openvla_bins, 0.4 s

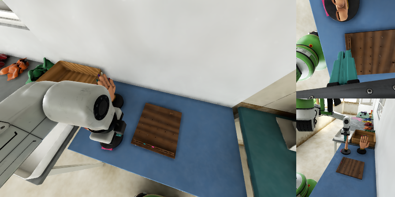R -113 125 368, 1 52 86, 21 -84 50, 1. Base. Head 10 59. Camera 1440, 0 -52 -86

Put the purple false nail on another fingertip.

69 95 99 128 125 122 0 128 128 128 128 128
